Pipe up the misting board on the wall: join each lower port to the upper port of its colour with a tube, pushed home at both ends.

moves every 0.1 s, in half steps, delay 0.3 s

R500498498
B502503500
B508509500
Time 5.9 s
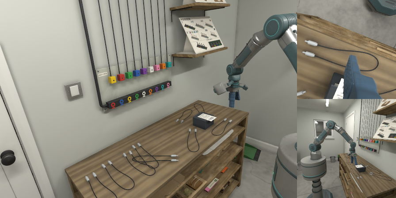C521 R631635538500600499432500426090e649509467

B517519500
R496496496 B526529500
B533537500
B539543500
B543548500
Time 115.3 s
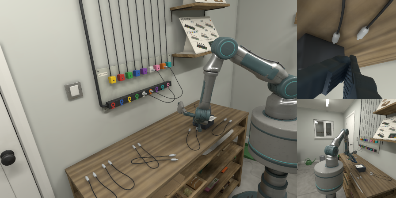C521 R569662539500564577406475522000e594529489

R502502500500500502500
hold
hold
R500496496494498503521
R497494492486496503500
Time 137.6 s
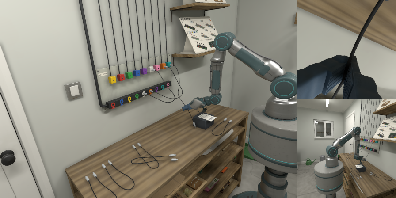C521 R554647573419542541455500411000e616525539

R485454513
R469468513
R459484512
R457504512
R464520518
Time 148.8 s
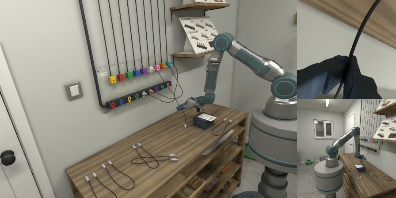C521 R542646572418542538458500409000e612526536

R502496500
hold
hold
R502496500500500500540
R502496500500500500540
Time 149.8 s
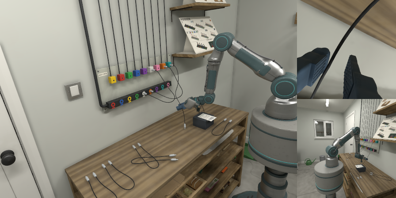C521 R542646572418542538458500409044e612526536

R507494493
R517488484
R530480473
R539476462500500500508
R538476458494500499500
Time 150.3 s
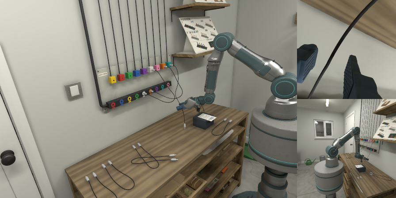C521 R543645572418542538458500409044e613525535

R532482459484500498500
R523486464475500494500
R519490466469500491500
R517490466465500489500
R517492464464502485500
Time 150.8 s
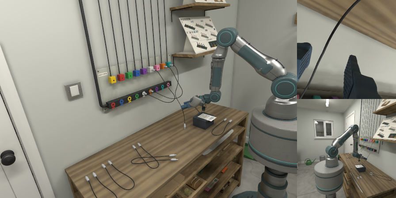C521 R551641562419546535457494410052e618516530

R516492462466502481500
R518492458470504479500
R520492456472504477500
R522492454475506474500
R522490454479508470500
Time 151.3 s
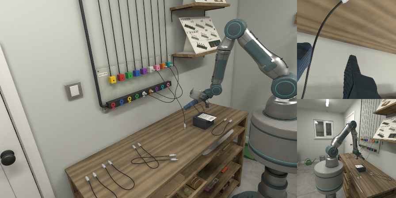C521 R555639553426564520454474415052e627506524

R523490450485510467500
R522490454491510469500
R522492458497510470500
R523492464501510472500
R523492464509510473500
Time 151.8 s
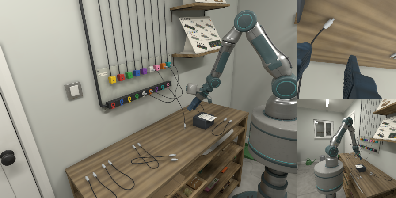C521 R560637542446583512440472425052e634498512

R522490462513512473500
R521492466516510478500
R516494474513508487500
R509496489507504493500
hold
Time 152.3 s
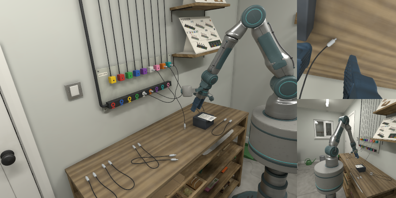C521 R565635532470593522429493430052e634495501

R504498500
hold
hold
hold
hold
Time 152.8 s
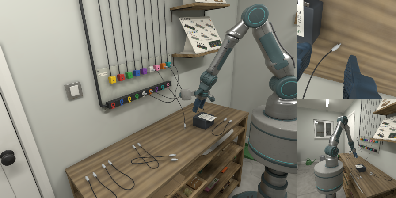C521 R567635530475593527427500432052e634495500

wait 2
R508514501499506494478
R515530505497514490500
R513548513496524484500
R512554521494530482500
R503558532492532483500
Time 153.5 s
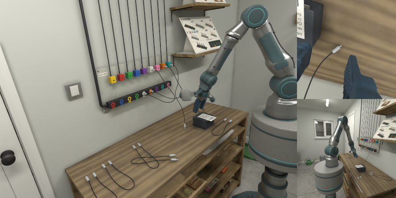C521 R568638531479594528424502435048e631497500

R496554539493534487500
R492544539493536489500
R489532533491536491500
R487524531489534493500
R487524529487534495500
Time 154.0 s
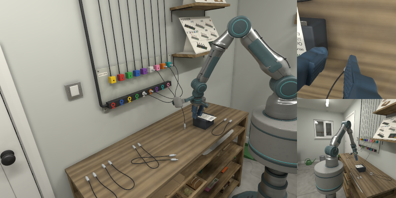C521 R567652538500597525409511459030e616508508

R485524530486534497500
R483522532484534498500
R479520534484534500500
R477522534482532500500
R475522535480532502500
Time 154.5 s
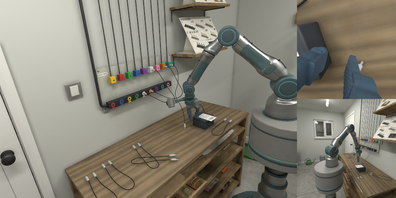C521 R563659546511599511402513487030e609518517

R475522537480532504500
R474520539478532506500
R473518537479528508500
R477514530483522508500
R484510522488516505500
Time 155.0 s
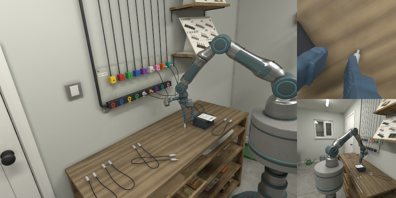C521 R556665555511599490402512514030e605530530

R493504511494508503500
hold
R502496498500500502500
hold
R502498500
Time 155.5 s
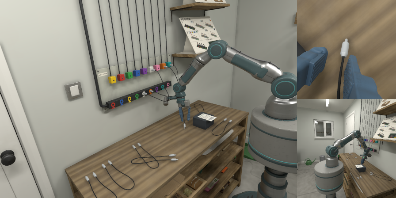C521 R552668560506598480404511525030e605536537

hold
hold
hold
R502498500
R502508498498500500500
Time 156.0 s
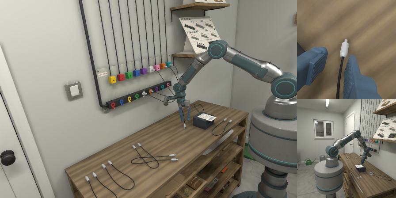C521 R552668560505598480404510525030e605536537

R502520496494498499500
R503532494492496497500
R503538494490496497500
R503534494
R503526494
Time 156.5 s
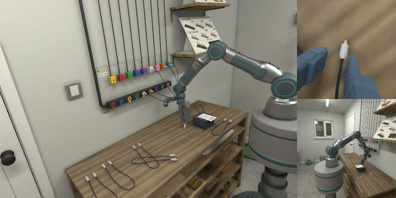C521 R552672559507597477404512523030e603540538

R501514494
R503508494500498500500
R502502498
hold
hold
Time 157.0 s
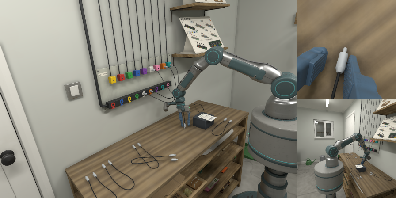C521 R552678558508596474403514522030e601545540

R502498500500500500470
hold
hold
hold
hold
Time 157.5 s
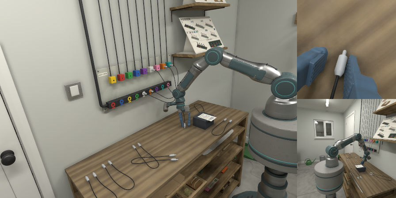C521 R552678558508596474403514521022e601546540

hold
R504494500
R504484502
R503472506
R503464508
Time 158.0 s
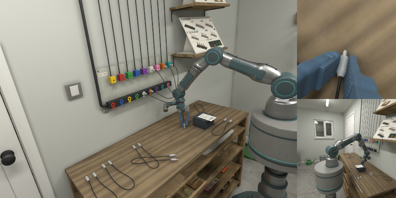C521 R552678558508596474403514521011e601546540

R503466506
R502476504
hold
hold
hold
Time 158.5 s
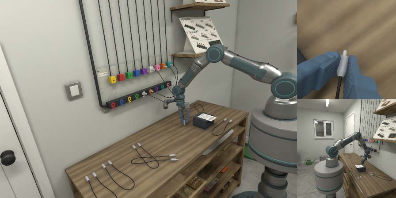C521 R552672560508596474403514521011e603541539

hold
R507488491504494504500
R515480485509486509500
R522468478513478513500
R528462473517472514500
R527460471517470514500
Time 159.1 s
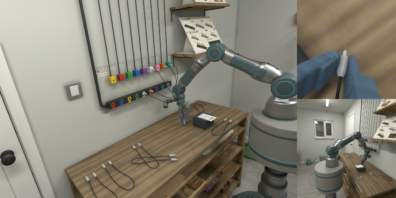C521 R553670558506597477402511517011e604537537

R525460469517468514500
R525462471517468514500
R525462471517468514500
R526462473517470514500
R522462476517470514500
